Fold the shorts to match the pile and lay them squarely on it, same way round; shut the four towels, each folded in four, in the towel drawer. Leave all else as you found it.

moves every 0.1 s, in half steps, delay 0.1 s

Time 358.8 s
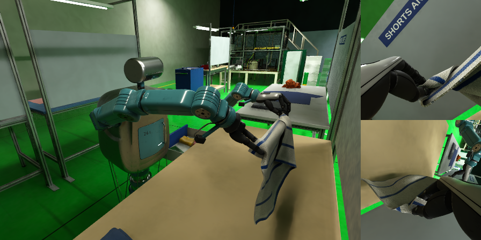C520 R554578378570557458532528591000t516539625i522554626m504549626e455550410 L612577456555576466435565539000t515461624i522447626m505446624e551596541

R498520496501502502500 L503522503
R500528496e497514488 L503530501503498503500
R500532496502502499500e493520485 L503534503
R498534496502502499500e490520483 L503538503503498503500e498516505
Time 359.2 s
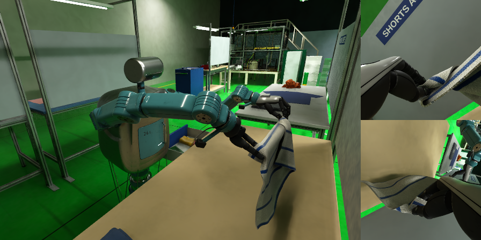C520 R555583378570558458532528591000t516539625i522554626m504549626e454552409 L612582456554577467434563540000t515461624i522447626m505446624e551598541

R500540496503502501500 L505542502504498505500
R498534496502504499500 L502536504502498504500
R496550500503502501500 L500552504503498505500
R498552496505502502500 L503556503505498506500
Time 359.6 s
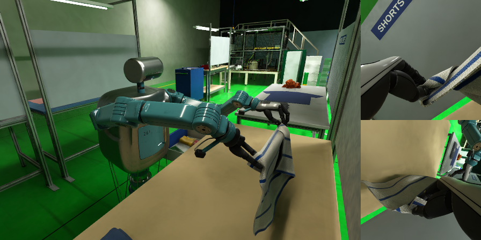C520 R554591378569559458533526591000t516539625i522554626m504549626e453556406 L612590456552579469432561540000t515461624i522447626m505446624e550601542

R494554501505502502500 L498556505505498506500
R482550508503502503500 L487554515504496505500
R473548517504502505500 L478552524504496505500
R464544523504502505500 L469550528504496505500
